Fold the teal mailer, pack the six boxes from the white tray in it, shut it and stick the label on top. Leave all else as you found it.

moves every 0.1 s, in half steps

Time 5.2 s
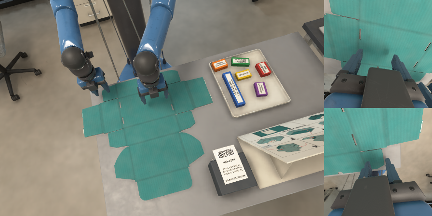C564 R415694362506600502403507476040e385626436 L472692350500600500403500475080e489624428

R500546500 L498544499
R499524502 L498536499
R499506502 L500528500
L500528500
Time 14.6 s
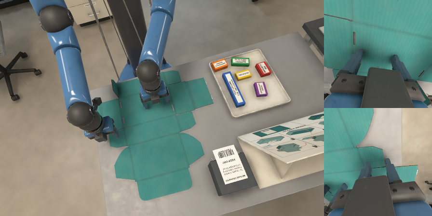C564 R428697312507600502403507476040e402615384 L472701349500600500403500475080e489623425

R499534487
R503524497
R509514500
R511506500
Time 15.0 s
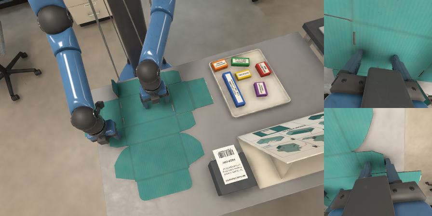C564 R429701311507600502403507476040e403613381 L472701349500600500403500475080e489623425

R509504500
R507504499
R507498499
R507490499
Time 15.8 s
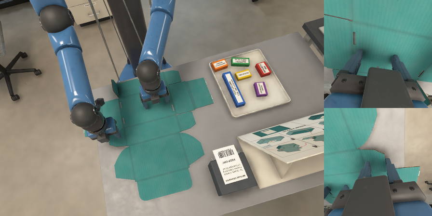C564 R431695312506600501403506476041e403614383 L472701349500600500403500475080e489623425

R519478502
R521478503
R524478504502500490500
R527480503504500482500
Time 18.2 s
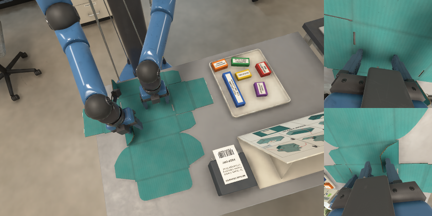C564 R452688317523597505406523476040e407614385 L472701349500600500403500475080e489623425

R434488481495500526500
R438502481496500524500
R462506487497500516500
hold
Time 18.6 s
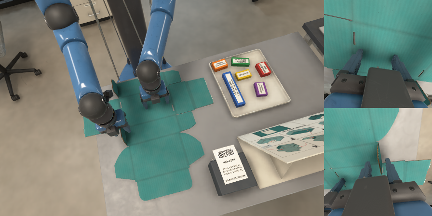C564 R442687315509600502403509476040e406615386 L472701349500600500403500475080e489623425

hold
hold
hold
hold
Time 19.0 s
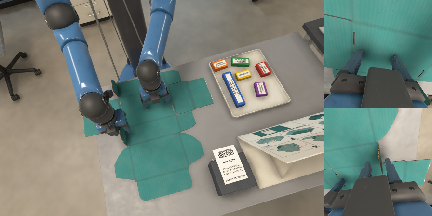C564 R442687315509600502403509476040e406615386 L472701349500600500403500475080e489623425

R491502525501500503500 L499508502
R487502553500500504540 L502494505500500500460
R492506576499500506500 L520482520499500502500
R505508586497500507500 L539472540
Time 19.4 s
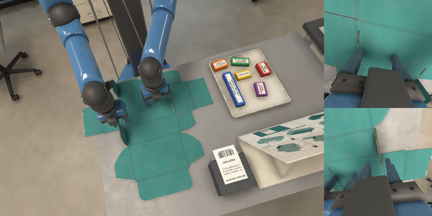C564 R440688327505600501403505476048e403620396 L475698351499600500403499475080e490624428

R529518583497500507500 L552472560498502504500
R548528570499498506500 L558478572498500504500
R551536553500498504500 L556488580500500504500
R541538540500500504500 L551496582500500504500
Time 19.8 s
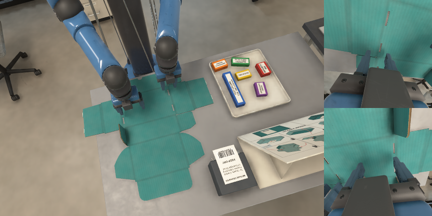C564 R450694341500600500403500475080e403623405 L487694368496600499403495476040e494627446

R524536524 L546504578
R510534511 L539508570499500502500
R502532505 L525520551
R499530502 L515530526499500502500
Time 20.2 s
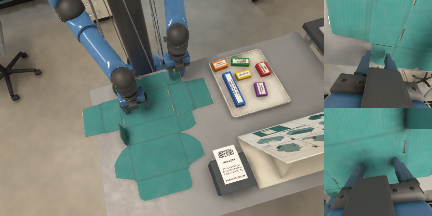C564 R452700344500600500403500475079e405622405 L494697381494600498403493476040e493626461

R498522499 L507524510
R498522499 L503510499502500501500
hold
hold
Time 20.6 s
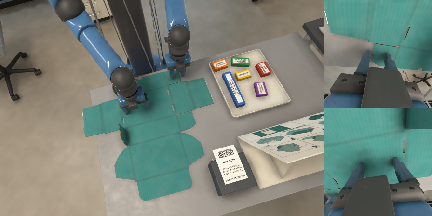C564 R452701344500600500403500475079e405622405 L495699382493600498403493476040e493626461

hold
L501500498
L502504496
L501514494
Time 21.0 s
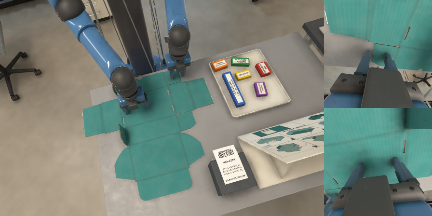C564 R452701344500600500403500475079e405622405 L495700382493600498403493476040e493626461

L498516490
L493508490
L493502492
L494502495
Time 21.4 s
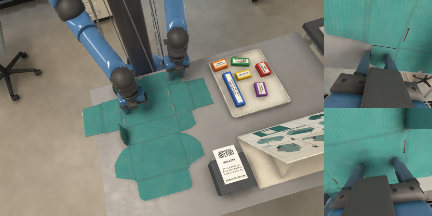C564 R452701344500600500403500475079e405622405 L493701381494600498403493475040e493626460

L495500496
L496494494
L495486496
L494482495
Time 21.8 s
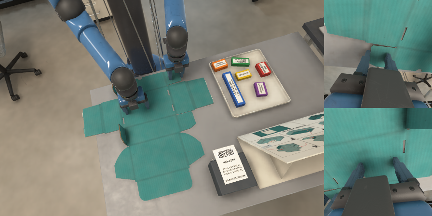C564 R452701344500600500403500475079e405622405 L493699381494600498403494476041e494626460

L492480494
L490478493
L486476492
L484474493
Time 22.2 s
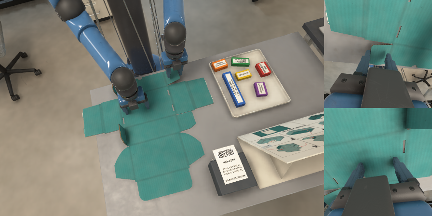C564 R452701344500600500403500475079e405622405 L491693381494600498403494476041e494626461

L480476491499502506500
L478478490499502513500
L476480489496500518500
L474484489495500522500
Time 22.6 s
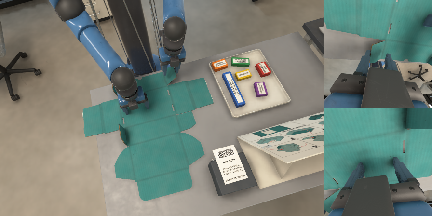C564 R452701344500600500403500475079e405622405 L487688380486599496404486476041e494626461

L468488488495500520500
L460494486496500518500
L455502484496500518500
L448514483495500520500
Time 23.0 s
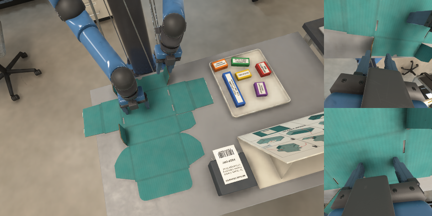C564 R452701344500600499403500475079e405622405 L480683378475597493406474477040e494626461

L445526482496500523500
L446538483497500521500
L455550484496500514500
L463554485
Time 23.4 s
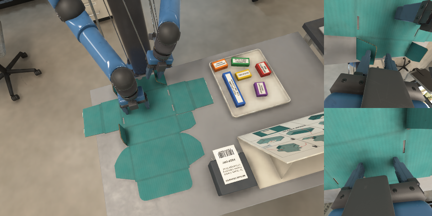C564 R452701344500600500403500475079e405622405 L468690375465593491410464477040e495626459

L471536487
L479530493
L487526494
L494522495
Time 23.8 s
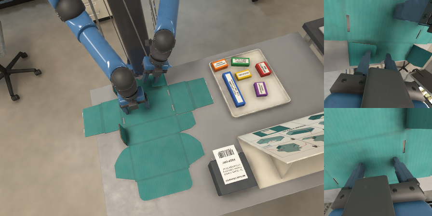C564 R452701344500600500403500475079e405622405 L464696374464593491410463478040e495626457

L500516496
L502508496
L505492498502500496500
L513462499504500486500
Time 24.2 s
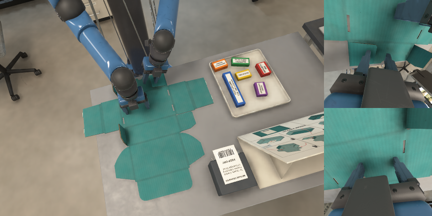C564 R452701344500600500403500475079e405622405 L465694374467594491409466477040e495626457

L531448503507500479500
L553460509507500475500
L565480512507500475500
L567496512507500475500
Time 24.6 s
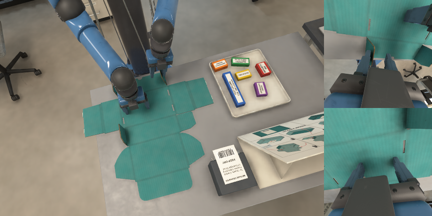C564 R452701344500600500403500475079e405622405 L476687377484599496404484476040e495626458

L553508515501500474488
L524514520486498476500
L504516526474498480500
L498514528471498481500
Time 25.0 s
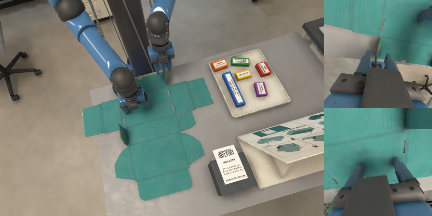C564 R452701344500600500403500475079e405622405 L481689383502599484403498476033e498625467

L500510520478500486500
hold
hold
hold
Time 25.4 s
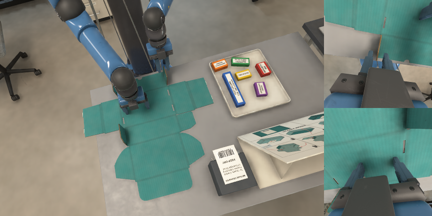C564 R452701344500600500403500475079e405622405 L481690385506597476403500476028e502623473

hold
hold
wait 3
L501504494
L501504492
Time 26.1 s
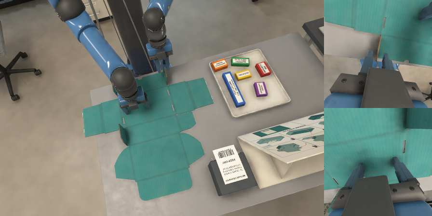C564 R452701344500600500403500475079e405622405 L481690384506597477403500476028e502623473

hold
hold
hold
L502502496500500500496
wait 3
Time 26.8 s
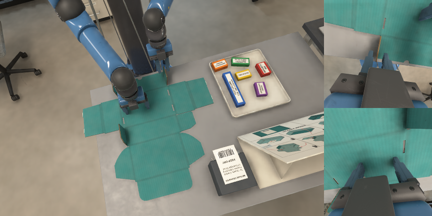C564 R452701344500600500403500475079e405622405 L481690384506597476403500476024e502623473

L502502496500500500496
hold
L502500496502500501496
hold
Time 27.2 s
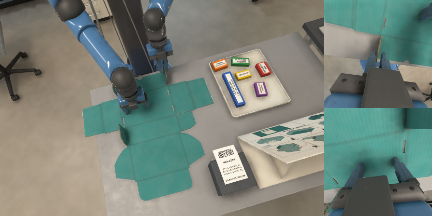C564 R452701344500600500403500475079e405622405 L481690384506597477403500476016e502623473

L502502496500500500496
hold
L502502496500500500497
hold
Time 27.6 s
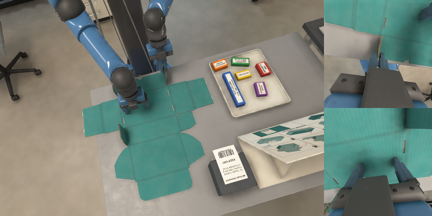C564 R452701344500600500403500475079e405622405 L481690384506597476403500476008e502623473

L500502496502500501497
hold
L502500496
L504496491
